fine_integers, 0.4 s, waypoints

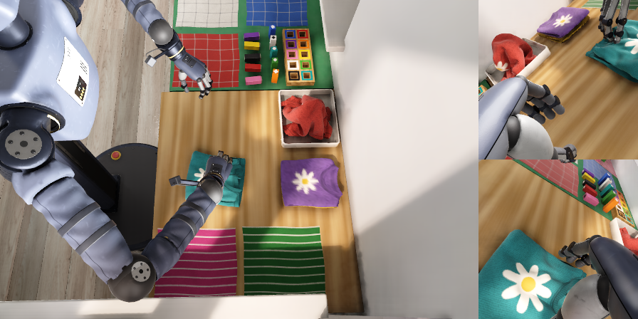R 425 -122 829, -4 6 -100, 23 97 5, 96, tips 15 -12 123, 21 106 124, 4 106 125, -12 107 122, -28 105 102. L 365 160 878, -2 -22 -98, -90 43 -7, 42, tips 15 -19 125, 21 -75 126, 4 -77 125, -12 -77 122, -28 -75 109. Base. Camera 488 -535 1985, 2 37 -93, 100 -3 1
42541,-12154,82915,-3537,-30694,-916,9600,1487,-1240,12293,2118,10600,12411,429,10640,12500,-1246,10663,12178,-2814,10472,10200,36466,15973,87844,15931,-25359,2588,4188,1488,-1899,12455,2093,-7492,12556,389,-7680,12535,-1241,-7651,12152,-2760,-7478,10935,0,0,0

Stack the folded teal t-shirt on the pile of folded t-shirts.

42596,-12073,82902,-3594,-30687,-879,9600,1499,-1187,12289,2119,10524,12434,430,10535,12501,-1248,10658,12182,-2765,10413,10228,36447,15948,87820,15926,-25359,2609,3253,1487,-2309,12457,2092,-6995,12552,389,-7075,12535,-1241,-7071,12153,-2756,-7321,10958,-2,-1,-4
